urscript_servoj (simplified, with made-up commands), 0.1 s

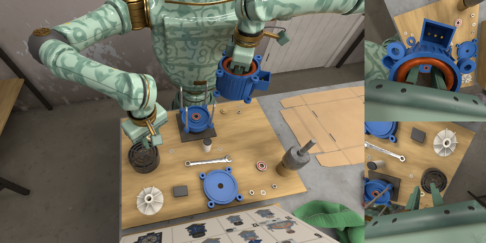R joints 107 42 -96 102 -119 107 -12, 501 -196 979, 0 0 -100, 60 -80 0, 27. L joints 126 28 -92 119 -98 106 -55, 364 72 1084, 0 -1 -100, 93 -38 0, 29. Torso joints 286. Base. Camera 800 -112 1483, -59 2 -81, 7 100 -2
right: servoj([1.8723, 0.7357, -1.6734, 1.7819, -2.0699, 1.8649, -0.2016])
right: rq_move(193)
left: servoj([2.2035, 0.4869, -1.6107, 2.0849, -1.7066, 1.8418, -0.9577])
left: rq_move(188)
set_torso([0.286])
set_base([0.000, 0.000, 0.0000])

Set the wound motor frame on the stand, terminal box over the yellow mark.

right: servoj([1.8707, 0.7387, -1.6729, 1.7876, -2.0710, 1.8633, -0.1979])
left: servoj([2.2196, 0.4603, -1.5820, 2.0650, -1.6888, 1.8675, -0.8053])
left: rq_move(156)
set_base([0.000, 0.000, -0.0004])
